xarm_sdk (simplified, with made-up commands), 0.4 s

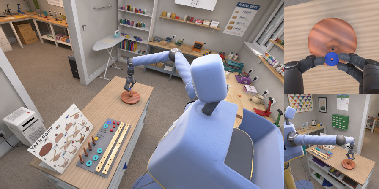R 847 -461 128, 0 0 -100, -8 100 0, 32, tips 0 -28 158, 15 27 160, -15 26 160. Base. Camera 89 475 1093, 40 -65 -65, -78 -61 13
arm.set_servo_cartesian([847.2, -461.4, 127.6, -179.9, -0.3, -175.4])
arm.set_gripper_position(179)
arm.move_thumb(0.0, -28.4, 158.4)
arm.move_index(15.2, 26.7, 160.1)
arm.move_middle(-15.2, 25.7, 160.4)
base.move(0.0, 0.0, 0.0)

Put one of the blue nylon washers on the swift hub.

arm.set_servo_cartesian([838.0, -461.4, 123.5, -180.3, -1.0, -175.4])
arm.set_gripper_position(160)
arm.move_thumb(0.0, -26.4, 157.5)
arm.move_index(15.2, 25.2, 159.8)
arm.move_middle(-15.2, 24.1, 159.9)
